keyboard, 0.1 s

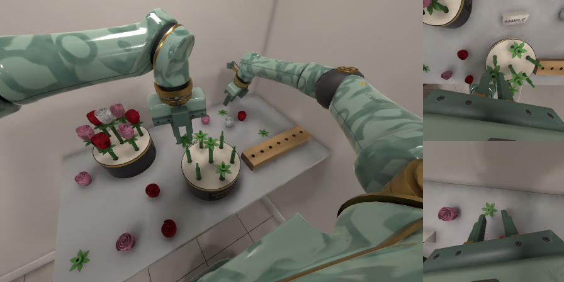R 81 438 628, -30 91 27, 67 0 75, 34. L -70 297 271, 0 100 0, 96 0 29, 17. Base. Camera 509, 0 76 65, 100 0 0

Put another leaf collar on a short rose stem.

L> x4
